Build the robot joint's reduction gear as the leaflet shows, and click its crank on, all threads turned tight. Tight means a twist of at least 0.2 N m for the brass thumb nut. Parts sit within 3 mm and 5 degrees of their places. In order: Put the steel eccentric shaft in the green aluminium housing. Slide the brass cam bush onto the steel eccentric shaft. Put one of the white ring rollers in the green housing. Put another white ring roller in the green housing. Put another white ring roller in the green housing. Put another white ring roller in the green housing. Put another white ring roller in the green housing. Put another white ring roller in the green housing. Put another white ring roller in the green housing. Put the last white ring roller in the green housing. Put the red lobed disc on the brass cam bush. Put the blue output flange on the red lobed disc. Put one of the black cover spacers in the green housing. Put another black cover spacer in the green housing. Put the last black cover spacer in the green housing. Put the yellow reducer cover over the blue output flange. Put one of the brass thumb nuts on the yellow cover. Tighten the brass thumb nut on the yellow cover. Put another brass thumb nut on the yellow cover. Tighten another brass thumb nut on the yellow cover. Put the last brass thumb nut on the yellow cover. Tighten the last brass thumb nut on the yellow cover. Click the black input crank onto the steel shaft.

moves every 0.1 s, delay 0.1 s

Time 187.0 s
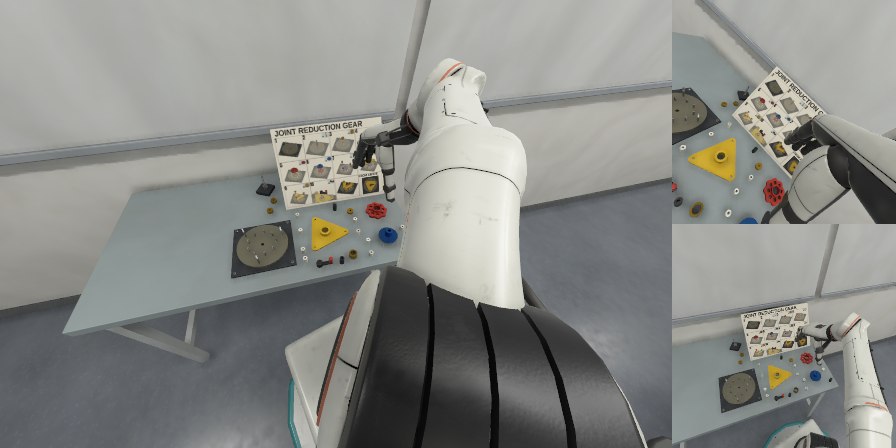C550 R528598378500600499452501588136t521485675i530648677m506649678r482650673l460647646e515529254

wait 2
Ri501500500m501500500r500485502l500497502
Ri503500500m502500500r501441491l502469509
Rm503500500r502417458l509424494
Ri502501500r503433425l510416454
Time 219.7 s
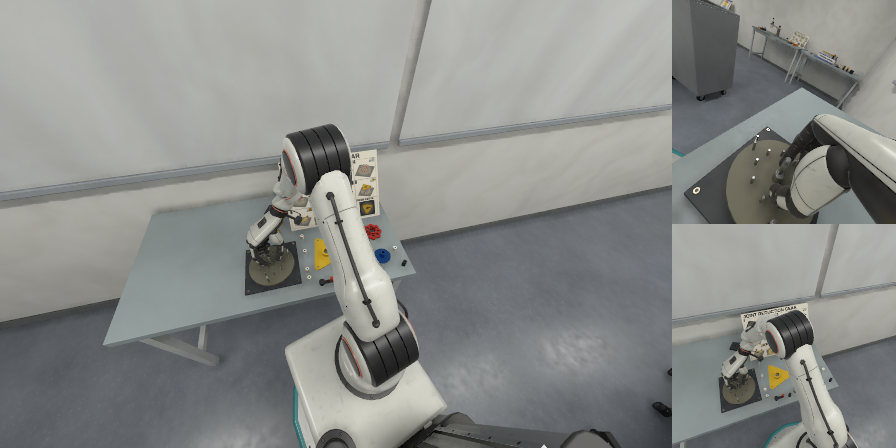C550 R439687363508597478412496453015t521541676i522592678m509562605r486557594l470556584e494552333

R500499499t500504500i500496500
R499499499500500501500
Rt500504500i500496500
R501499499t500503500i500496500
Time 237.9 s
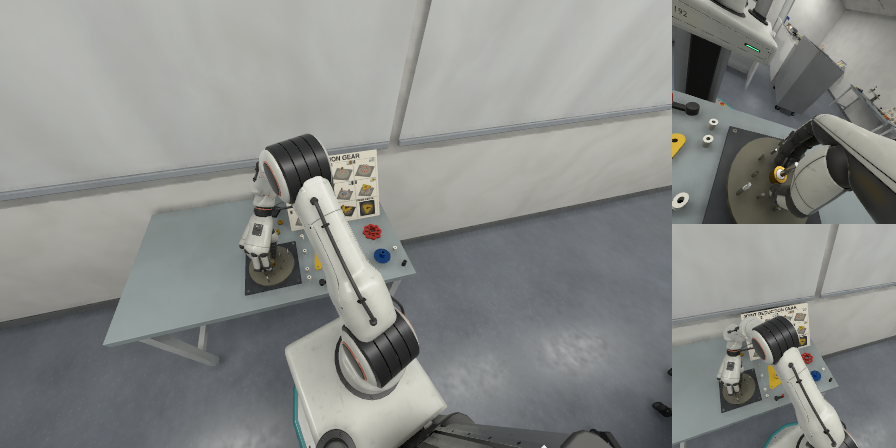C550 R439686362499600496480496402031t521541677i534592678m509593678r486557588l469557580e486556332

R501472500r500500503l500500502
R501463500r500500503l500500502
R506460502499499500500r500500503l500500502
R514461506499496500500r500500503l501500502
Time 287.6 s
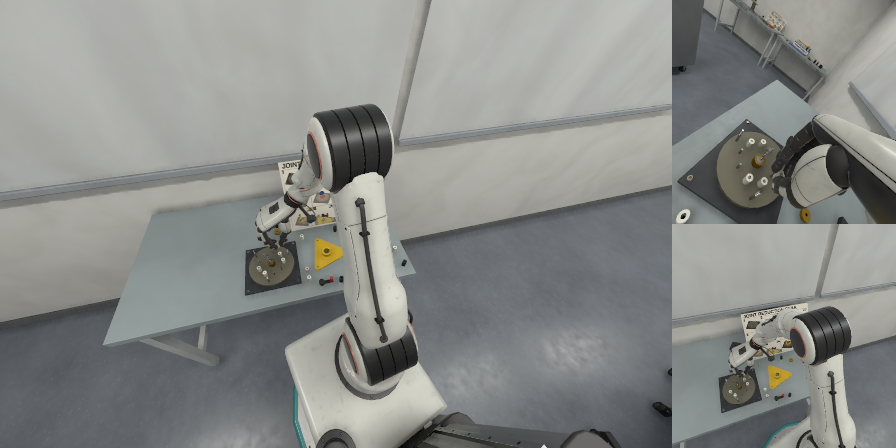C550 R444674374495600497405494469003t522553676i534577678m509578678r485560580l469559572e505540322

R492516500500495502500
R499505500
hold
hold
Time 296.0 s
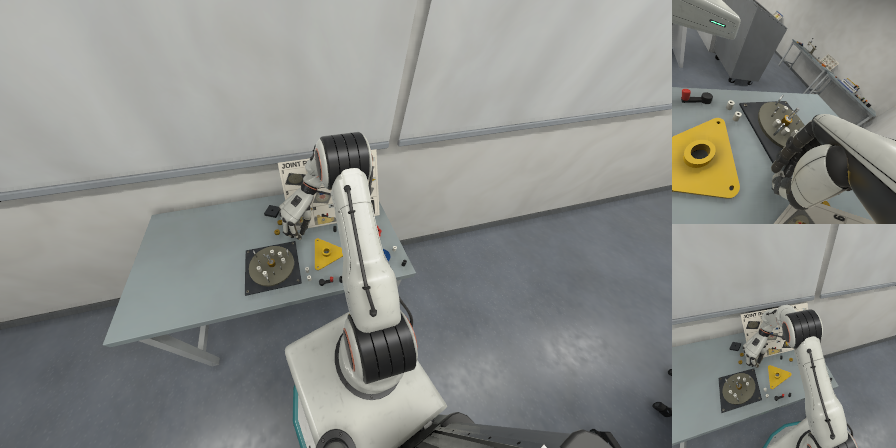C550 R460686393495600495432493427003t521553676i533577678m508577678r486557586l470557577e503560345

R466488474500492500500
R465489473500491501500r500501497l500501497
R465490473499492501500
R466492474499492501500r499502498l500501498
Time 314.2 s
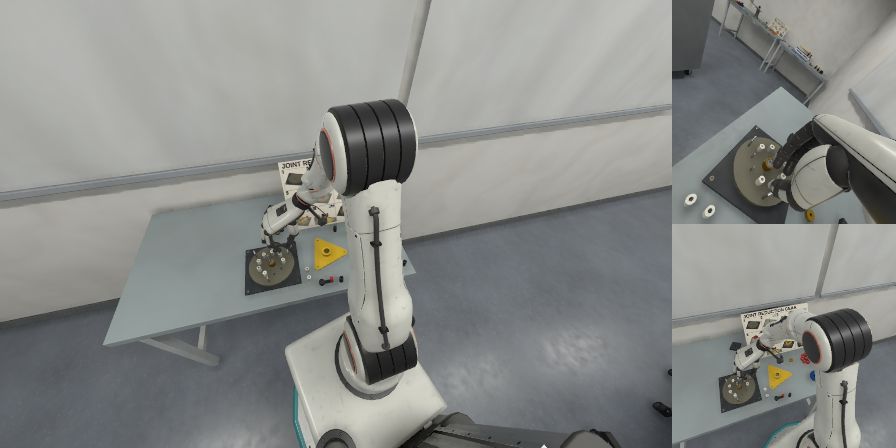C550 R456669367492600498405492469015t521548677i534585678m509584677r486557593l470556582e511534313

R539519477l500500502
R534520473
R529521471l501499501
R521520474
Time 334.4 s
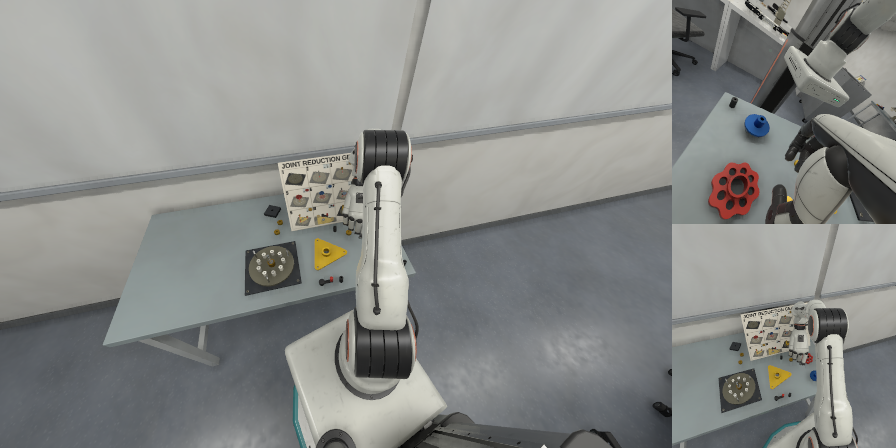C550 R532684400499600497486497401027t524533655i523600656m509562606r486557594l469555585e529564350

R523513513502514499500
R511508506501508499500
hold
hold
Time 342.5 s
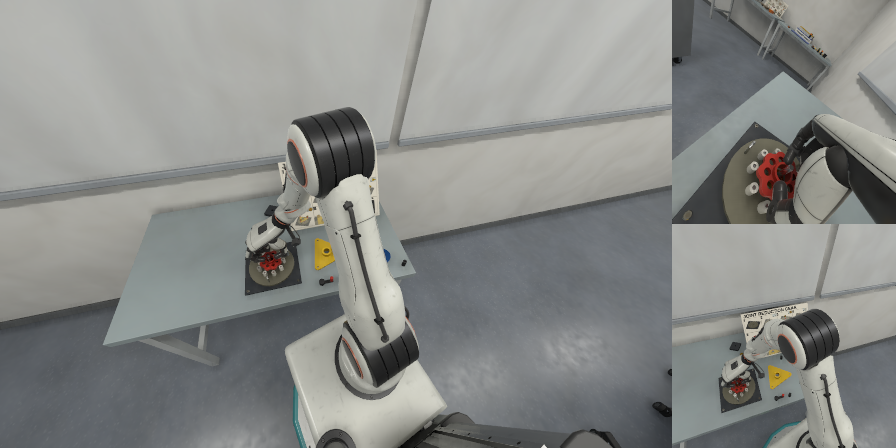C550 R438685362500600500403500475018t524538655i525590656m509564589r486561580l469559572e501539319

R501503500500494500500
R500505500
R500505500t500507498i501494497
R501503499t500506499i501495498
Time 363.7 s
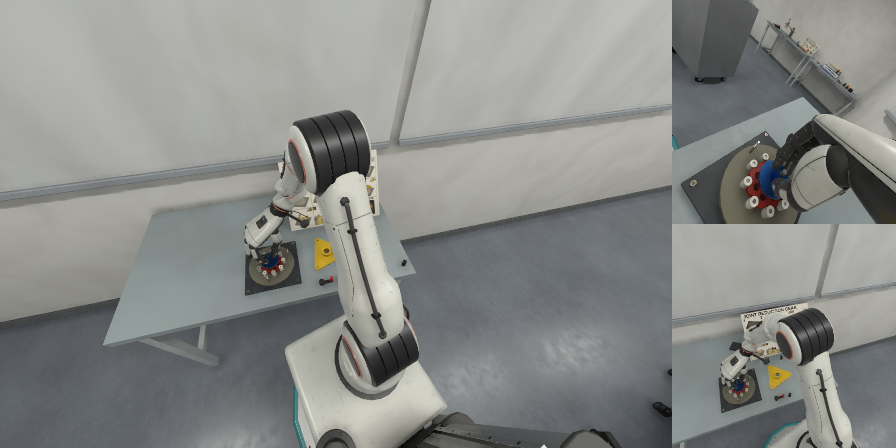C550 R439678362496600497416495446011t520551676i535582678m509584677r486561580l469559573e500542323

hold
Rt506527490i496485494
R501502499500501500500
R501502498500505500500
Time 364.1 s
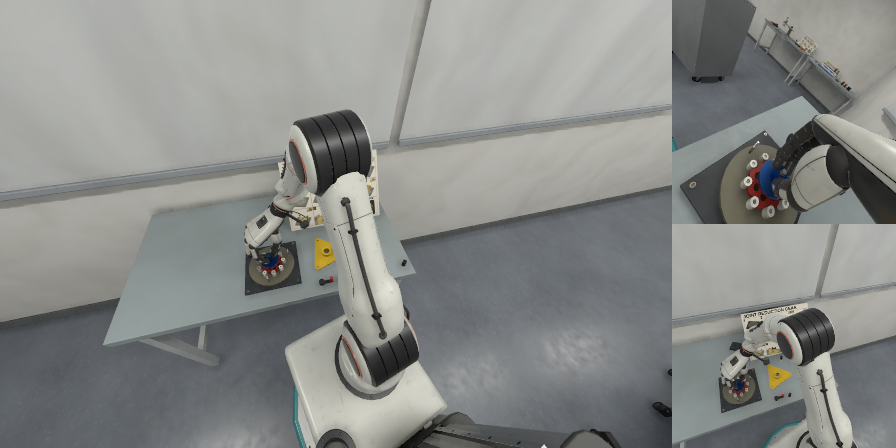C550 R439678362496600497415495447011t520551676i535582678m509583677r486561580l469559573e500541322

R501502498500509500500
hold
R501500500500502500500
hold
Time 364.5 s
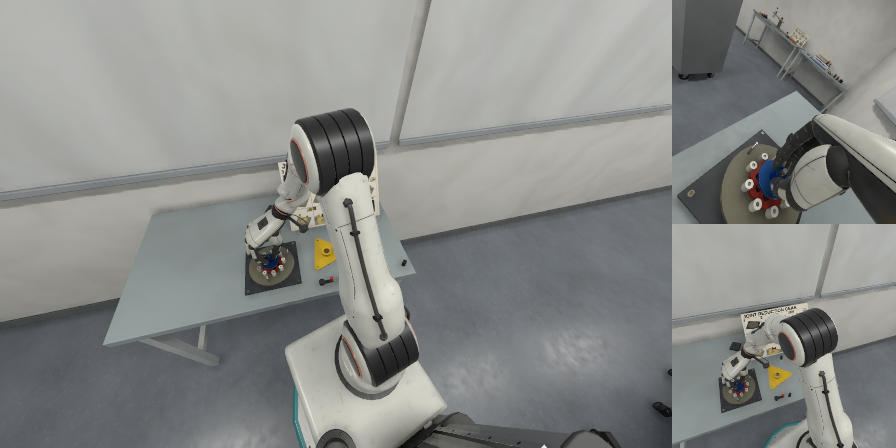C550 R439679362496600497411495454011t523550676i535583678m509582677r486561580l469559573e501541321

hold
R501501499
R501503499
R501503499
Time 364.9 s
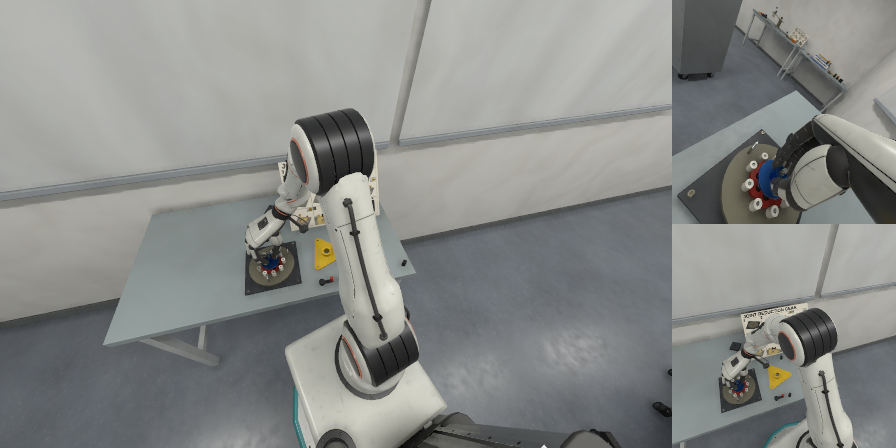C550 R439680362496600497411495454011t523550676i535583678m509582677r486561580l469559573e501541322

hold
hold
R501497499
R501494499
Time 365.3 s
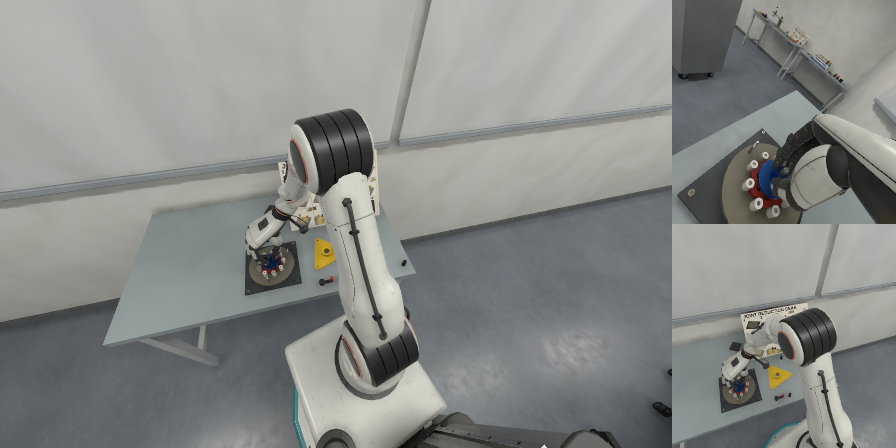C550 R439680362496600497411495454011t523550676i535583678m509582677r486561580l469559573e501541322

R501491500
R501490500
R501492499
hold
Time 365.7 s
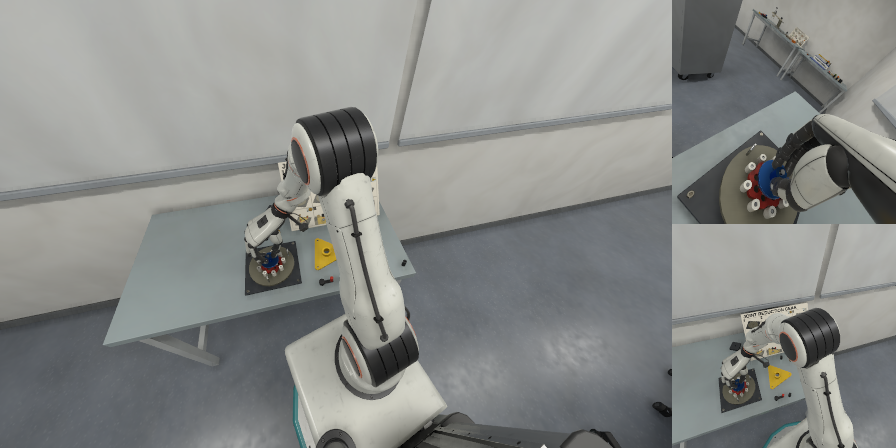C550 R439677362496600497411495454011t523550676i535583678m509582677r486561580l469559573e502540320

hold
hold
R500493500
R500486500t501528489i495483493m499489494
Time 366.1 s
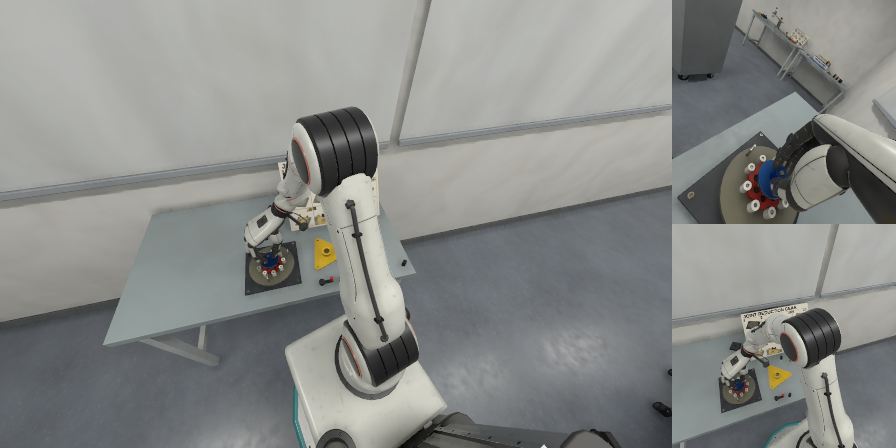C550 R439676362496600497411495454011t523550676i535583678m509582677r486561580l469559573e502539319

R501482499
R501483499
R501489499
hold
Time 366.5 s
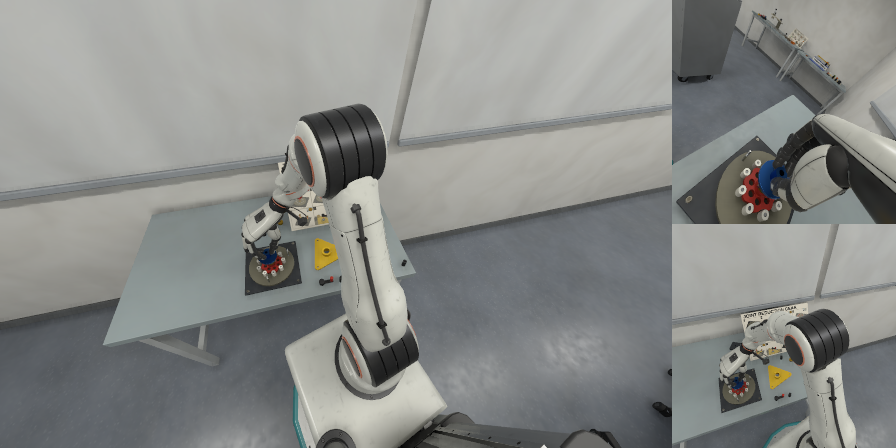C550 R439670362496600497411495454011t523551676i534583678m509582677r486561580l469559573e503537316

hold
hold
R501501500500493500500
R501503500500486500500
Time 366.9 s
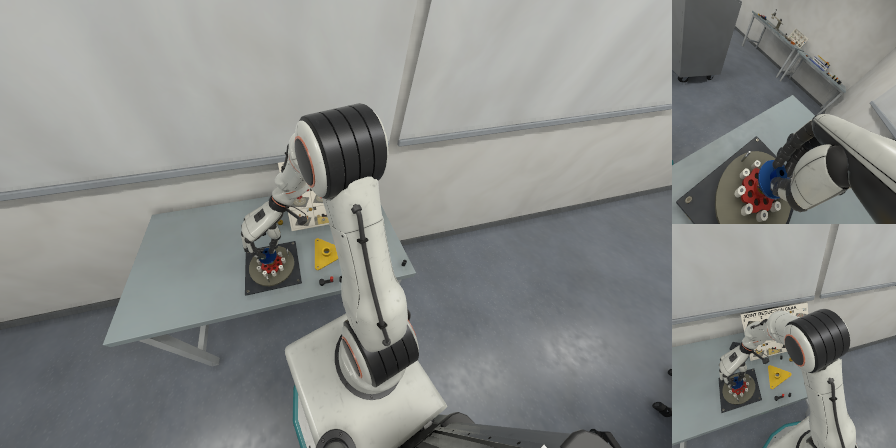C550 R439669362496600497412495453011t523551676i534584678m509582677r486561580l469559573e504537316

R500505500500483500500
R500505500500483500500
R500505500500483500500
R501505500500482500500
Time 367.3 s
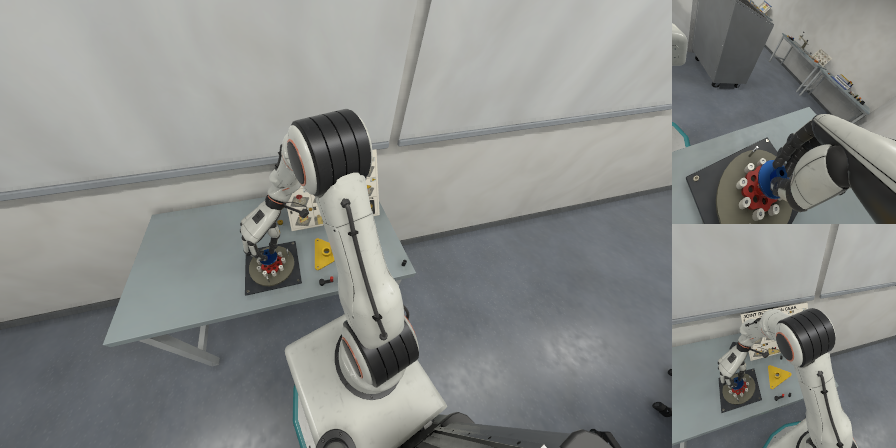C550 R439672362496600496427495432011t523551676i534584678m509582677r486561580l469559573e500541321

R500505500499483500500
R500504500499483500500
R500504500500483500500
R501505499500483500500t500527489m500489495
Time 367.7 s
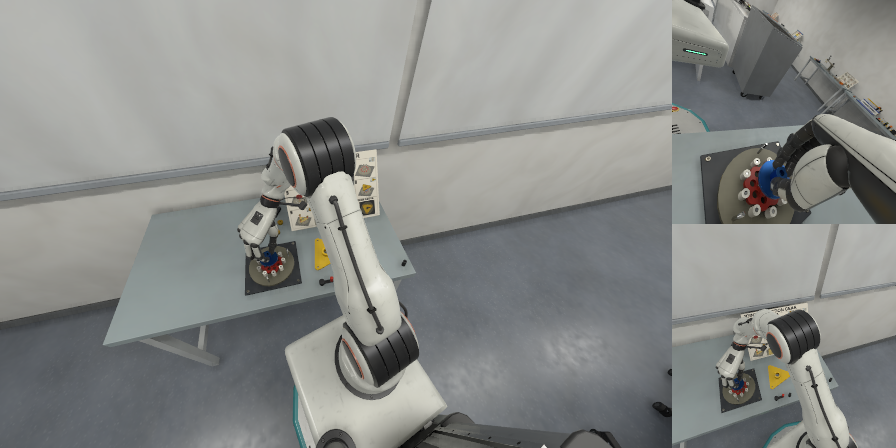C550 R439674362497600495450494414011t523551676i534584678m509582677r486561580l469559573e494547327

R500505499500483500500
R500504500500485500500
R500502500500490500500
hold
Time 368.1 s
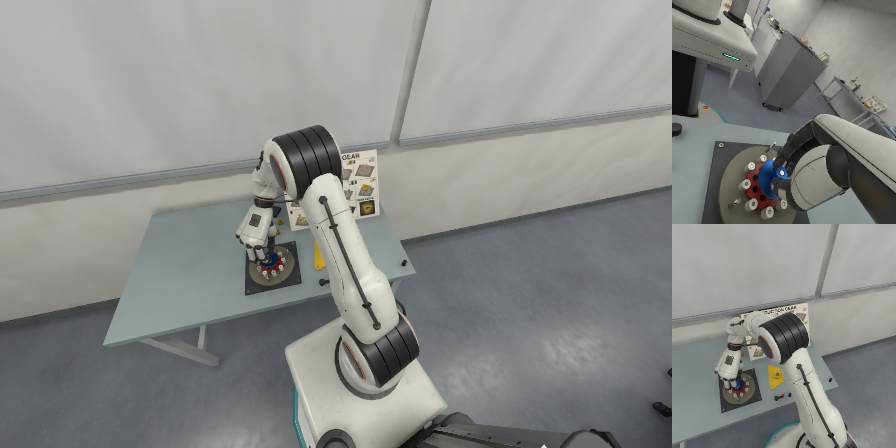C550 R438676362498600494469494405011t522550676i534583678m509582677r486561580l469559573e490551330

hold
hold
hold
R502503499
R502508499
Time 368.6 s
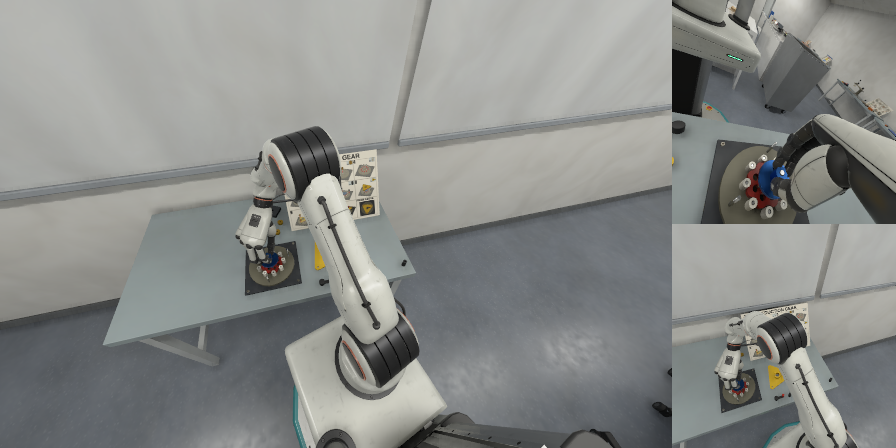C550 R438677362499600494470494405011t522550676i534583678m509582677r486561580l469559573e489552330

R501508499
R501505500
hold
R501500499
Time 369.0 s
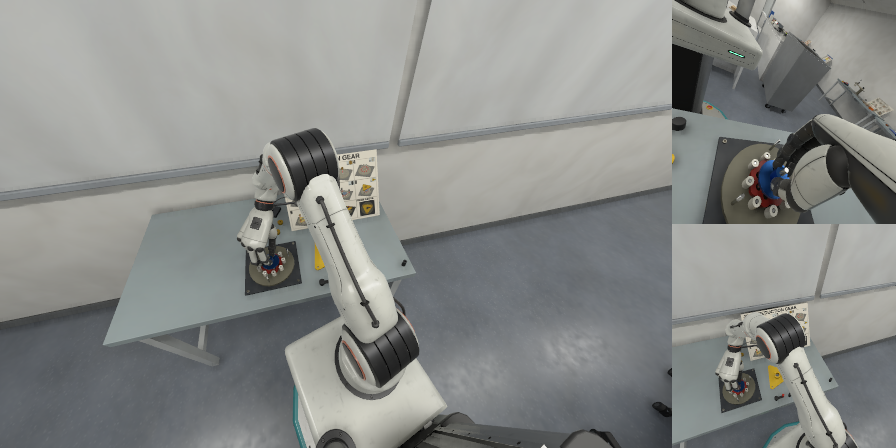C550 R439680362499600494470494405011t522550676i534583678m509582677r486561580l469559573e489553331

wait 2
Rt500520493i497487495m500492497
Rt500507498i499495499m500497499
Rt500499500i500501500m500501500
Rt500499500i500501500m500501500
Rt500499500i500502500m500502500
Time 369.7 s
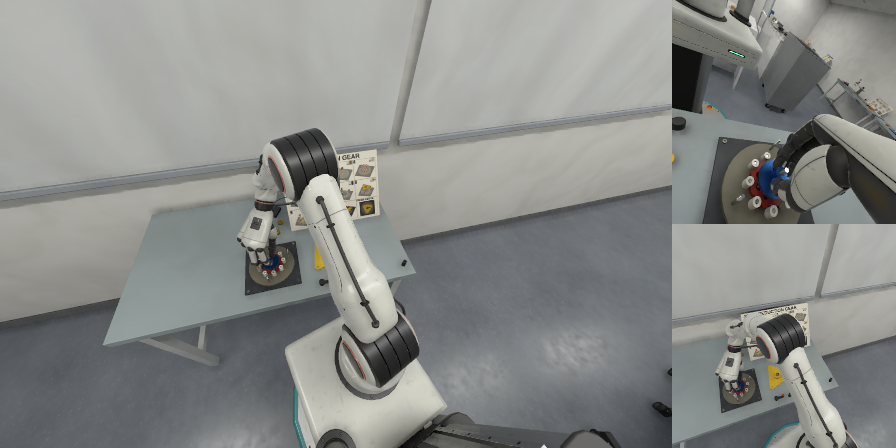C550 R439680362499600494470494405014t522548676i534585678m509584677r486561580l469559573e489553331

Rt500498500i500502500m500502500
Rt500495500i500505500m500505500r500499502l500499502
Rt499495500i499505500m500506500r500498506l500500504
Ri499503500r500498505l500499505
Rm500502500r500496506l500499505
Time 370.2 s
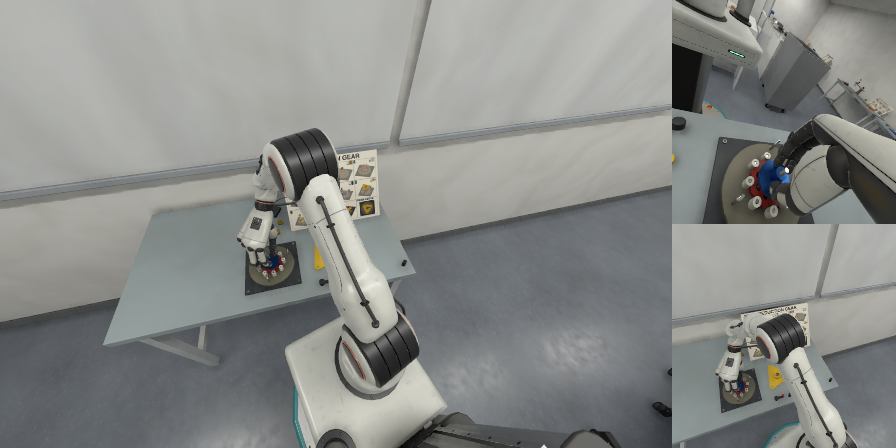C550 R439680362499600494470494405025t522544676i534590678m509589677r486559583l469559575e489553331

R501497500r500497505l501496505
R501488500r500498504l501498504
R502477499r500500503l501498504
R506466498500499500500r500501502l501500503
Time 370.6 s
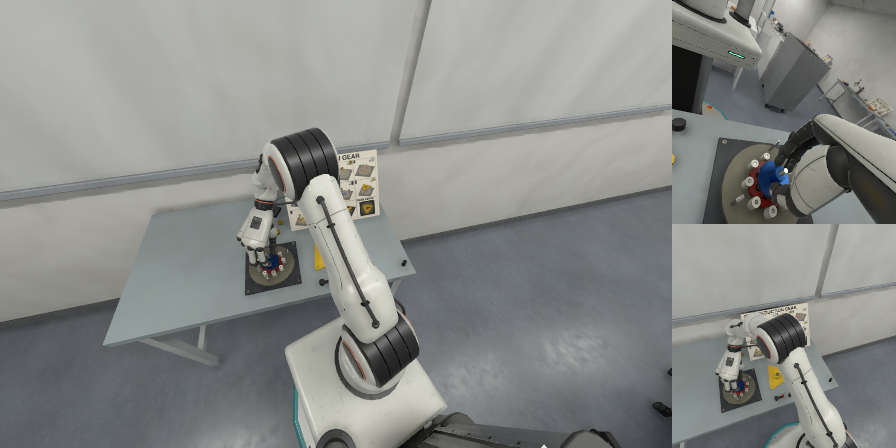C550 R439678362499600494470494405027t522543676i533591678m509591678r486556590l469555581e489552330

R514462497500498500500r500501502
R528470494500497500500r500501502
R541483490499497500500
R548495489499496500500
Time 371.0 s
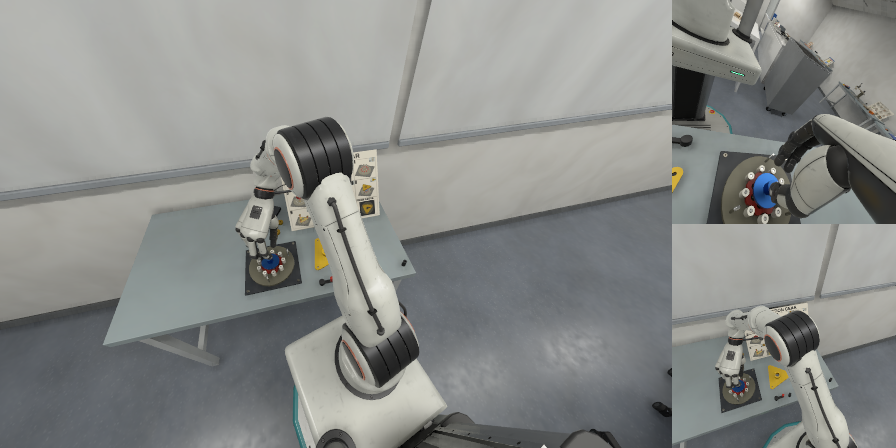C550 R447663360498600495473494404027t521542676i533591678m509591678r486557593l470555584e498542322

R550501489499496499500
R549506488499497499500
R549509488499497499500
R548511488500496499500
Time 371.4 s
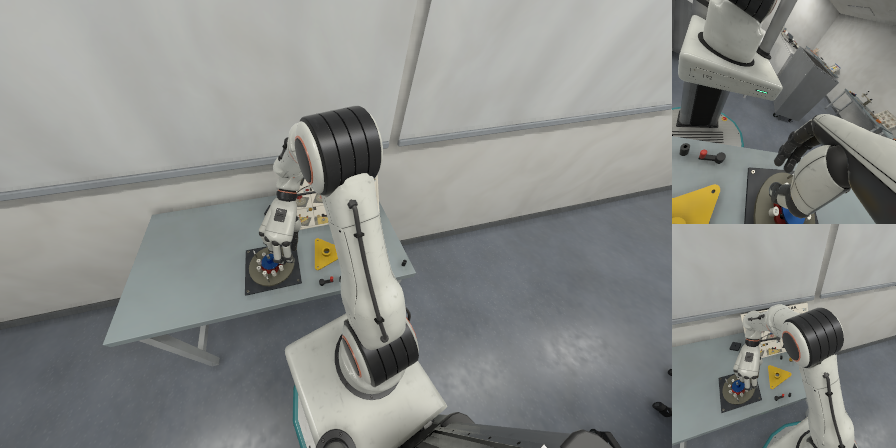C550 R465664356498600494477494403027t522542676i533591678m509591678r486557593l470555584e504539319

R548513489500496499500
R548514489500497499500
R547516489500497498500
R544518489500496498500
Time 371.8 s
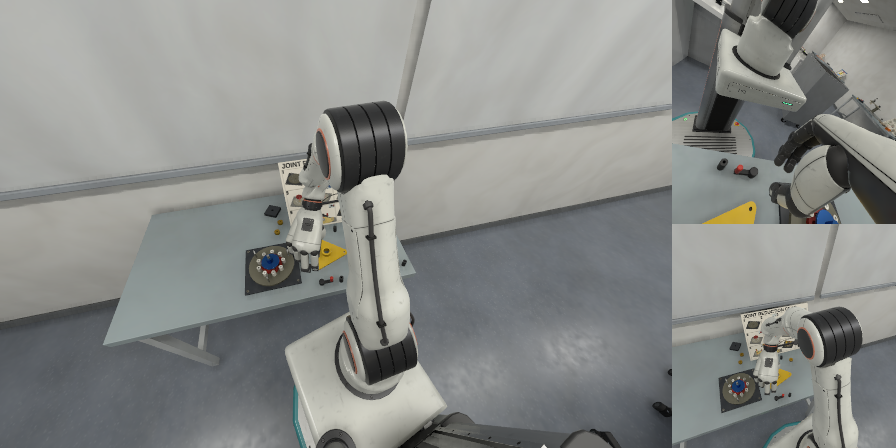C550 R488670351498600494482493402027t522542676i533591678m509591678r486557593l470555584e512536318

R540519490500496499500
R533519492500496499500
R524518494500497499500
R513511497
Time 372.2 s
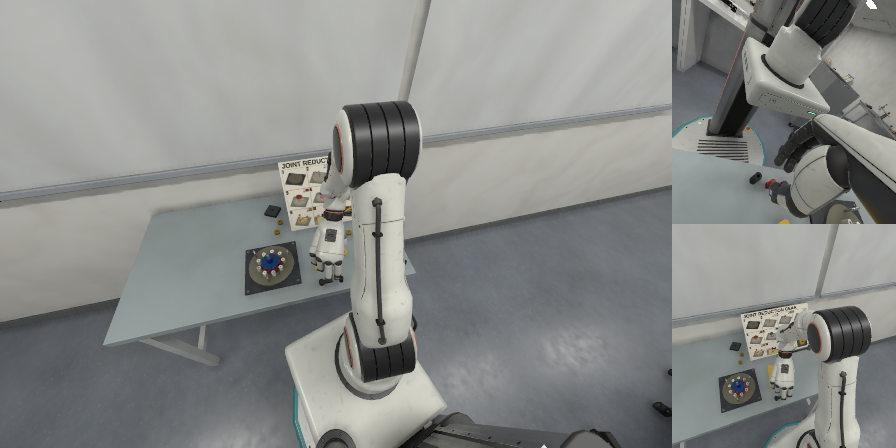C550 R502677348498600493487493401027t522542676i533591678m509591678r486557593l470555584e515537320

R504504498500499499500
R501500499
hold
R500501500500500499500
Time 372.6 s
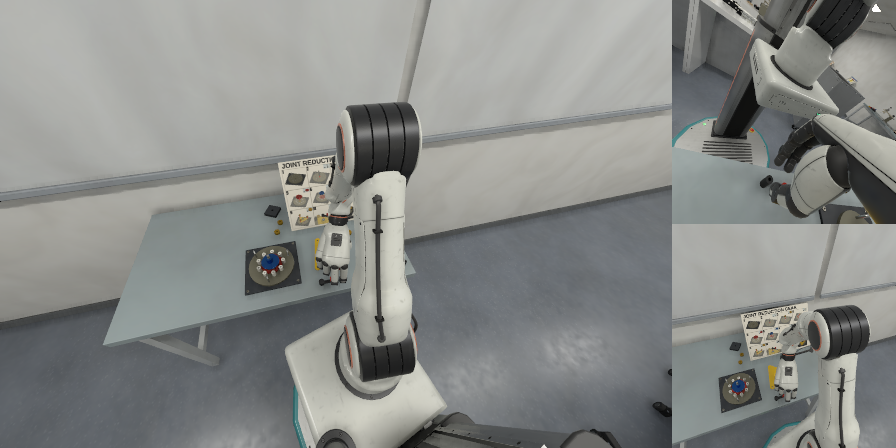C550 R506680347499600493488493401027t522542676i533591678m509591678r486557593l470555584e516538321

R501507499
R502513499
R503514498501500499500
R503513499
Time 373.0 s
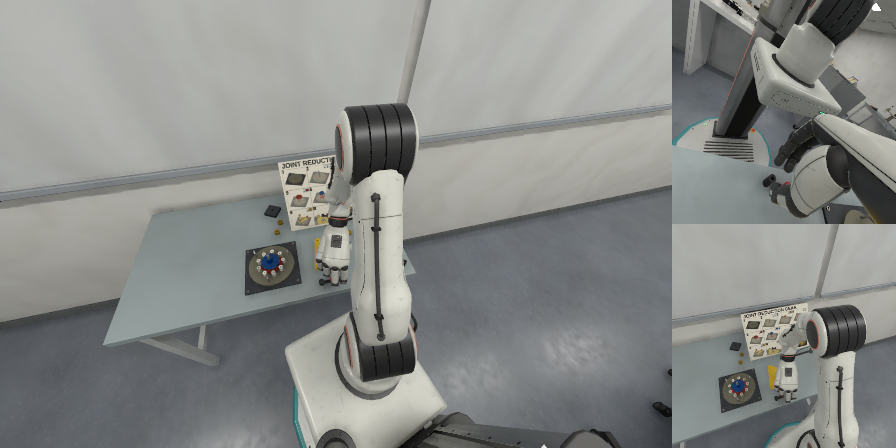C550 R506684347500600493488493401027t522542676i533591678m509591678r486557593l470555584e515540324

R502510499
R501508500
R500504499
R500501499
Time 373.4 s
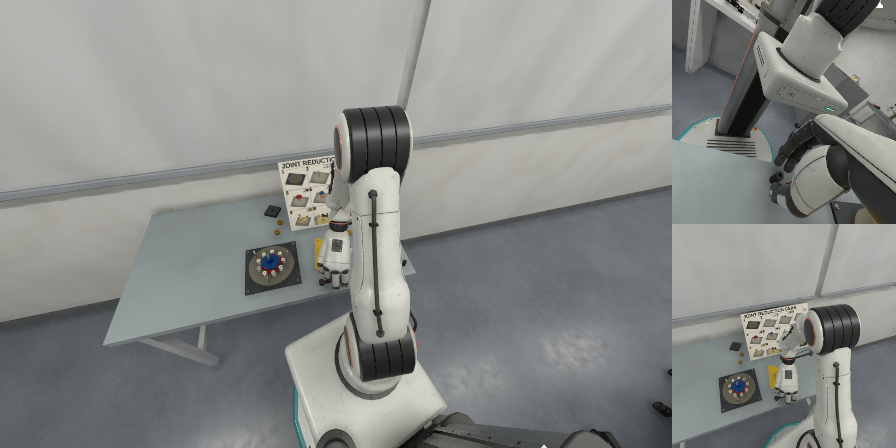C550 R507689347500600494488494401027t522542676i533591678m509591678r486557593l470555584e515541327

hold
hold
Rt500504501i500495500m500496501
hold
Rt500505500i500494500m500495500
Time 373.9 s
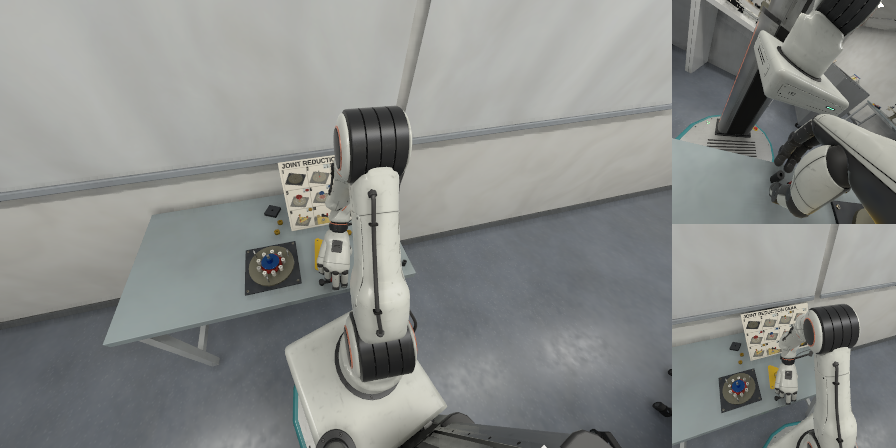C550 R507689347500600494488494401023t522544677i533588678m509589678r486557593l470555584e515541327

Rt500506500i500494500m500494500
Rt500506500i500494500m500494500
Rt500505500i500494500m500494500
Rt500506500i500494500m500494500
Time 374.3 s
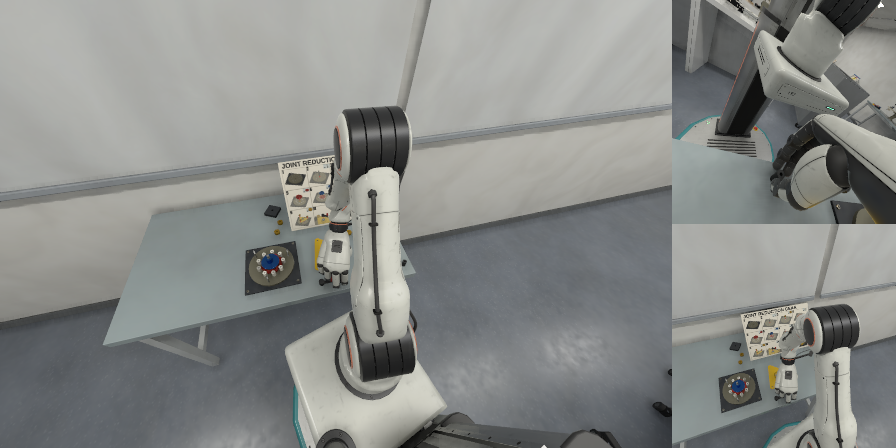C550 R507689347500600494488494401011t522550677i533582678m509582678r486557593l470555584e515541327

Rt500503499i500498499m500498499
Rt500507497i499498498m500498498r500500499l500500499
Rt501511496i499497498m500496497r500500496l501500496
R500495500t500508497m500497498
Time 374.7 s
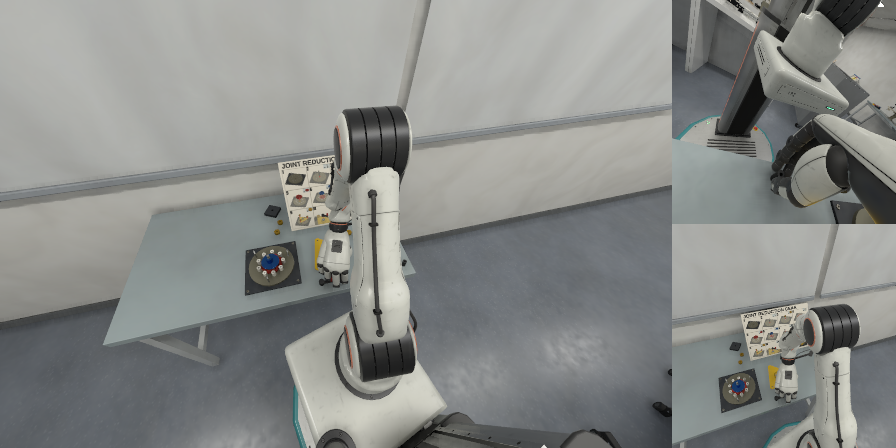C550 R507689347500600494488494401007t522552677i534580678m509580678r486557593l470555584e515541327

R499485500500501500500r500500496l501501496
R491475502500503500500t500506498r500500496l501501496
R480469505500506500500t500507498m499496498r500501496
R469468508500507500500t500508498i499496499r500501496l500501497
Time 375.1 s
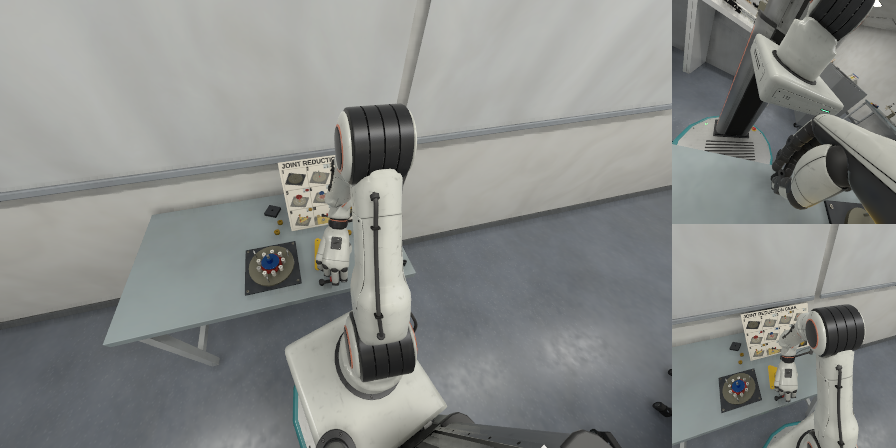C550 R504681348500600494485494401006t522553676i534579678m509580678r486557587l470557578e515537321

R461473510499508500500t500509497i499495498m500495498r499501496l500501497
R455478513499508501500r499501496l500501497
R453482514499508501500l500501497
R452485514500507501500r500502498l500501498
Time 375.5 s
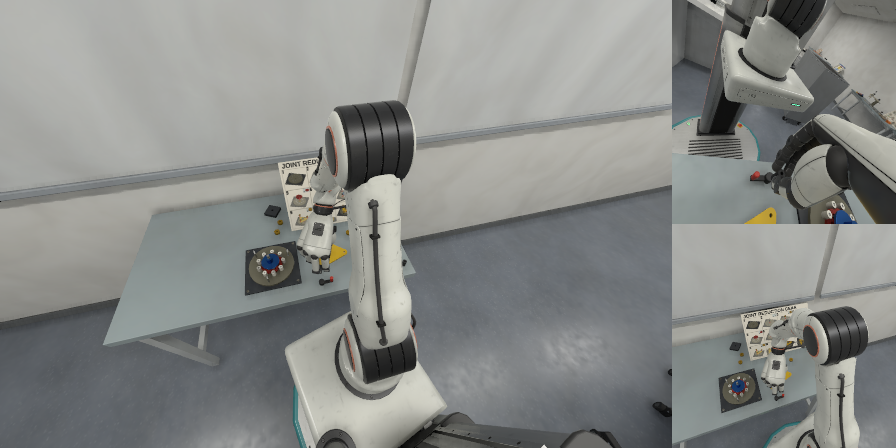C550 R487670353500600494474494404005t522553676i534579678m509580678r486558582l470558574e510537318

R452488513500507501500r500502498l500501498
R450490513500508501500
R449492514500507502500r499502499
R450494514500507502500
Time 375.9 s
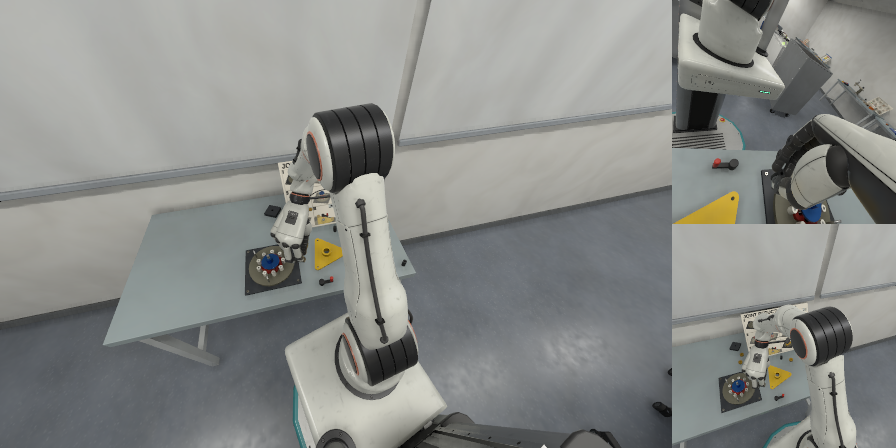C550 R468666358501600494465495406005t522553676i534579678m509580678r486559580l469559572e506539320

R450495514500508501500
R450497513500508501500
R450499514501508502500
R451503514501508502500
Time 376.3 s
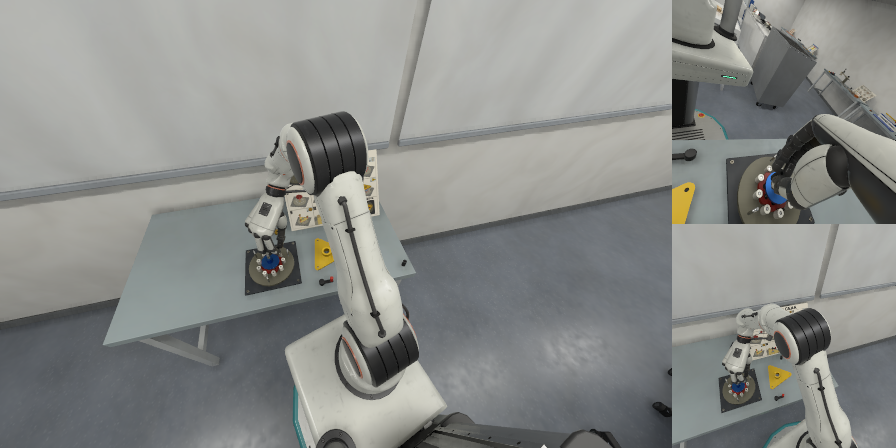C550 R447664364500600493455494411005t522553676i534579678m509580678r485561580l469559572e498544324

R453506513501508502500
R459512511501508501500
R470516507501508501500
R483515504501506502500
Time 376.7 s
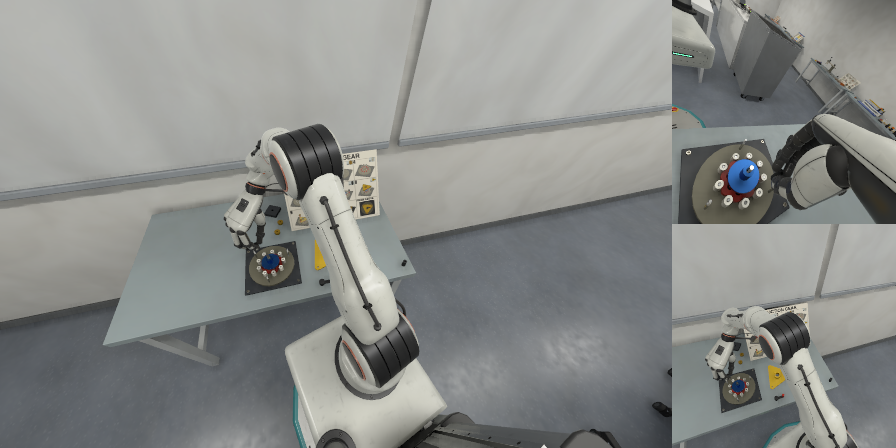C550 R427667369500600494445495417005t522553676i534579678m509580678r485561580l469559572e490551329

R494507502501503502500
hold
Rt499507498i499496499
Rt499506499i499497500m500497499
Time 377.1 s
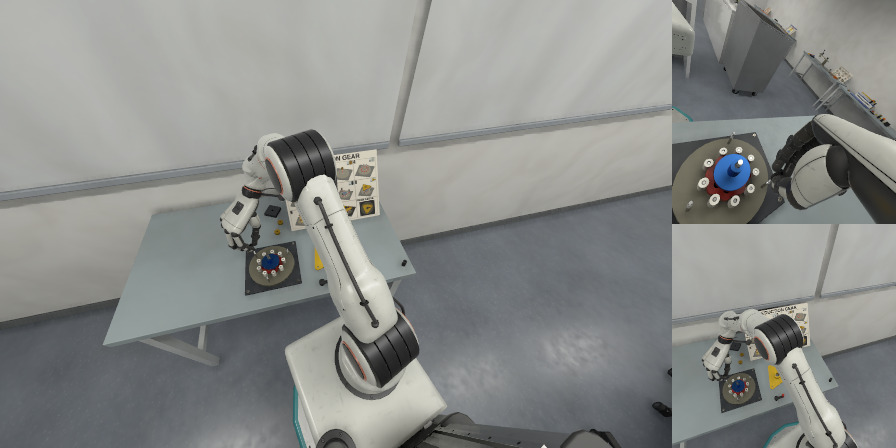C550 R422671370498600494441494420005t522553676i534579678m509580678r485561580l469559572e488553331

R500500499501500498500i499497499l500500501
R498502498503500494500
R498504498503500493500
R499506499502500496500
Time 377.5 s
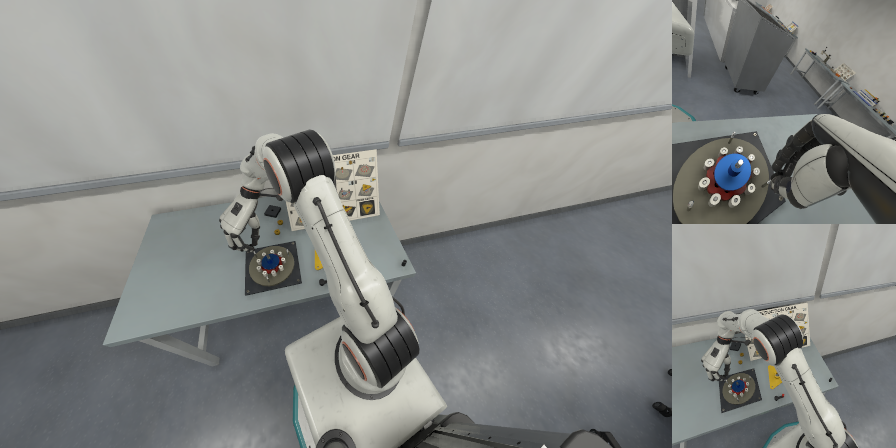C550 R422672370502600496441498420006t522553677i533579678m509580678r485561580l468559573e486553330

R501505499l501500500
hold
hold
R501499500
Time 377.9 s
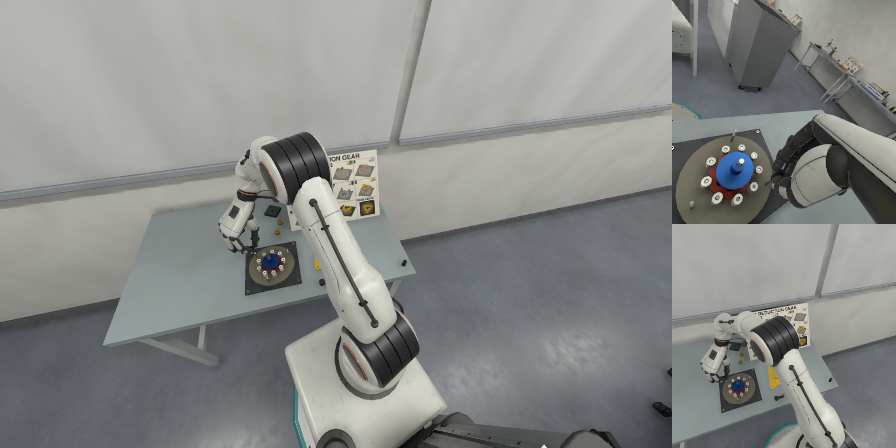C550 R422674370506600498441502420006t522553677i533579678m509580678r485561580l468559573e485554330

hold
R501503500
R501509500
R501512500
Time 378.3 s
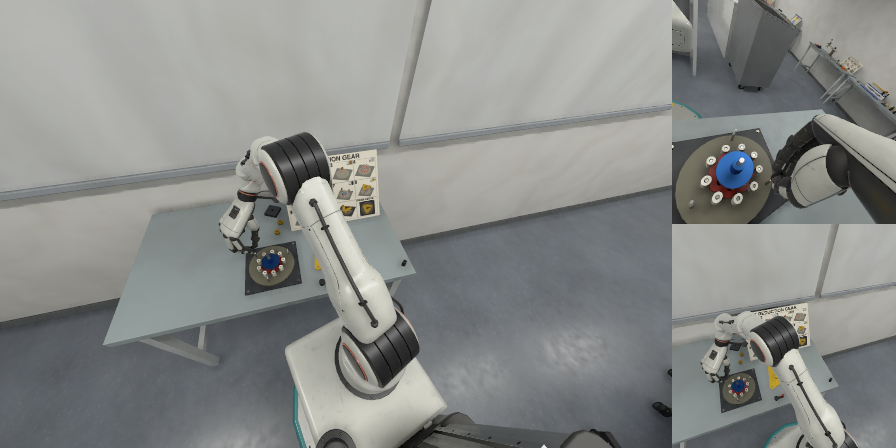C550 R422676370506600498441502420006t522553677i533579678m509580678r485561580l469559573e485555331

R501510499
R501505499
R501503499
Rt500508497m499496499
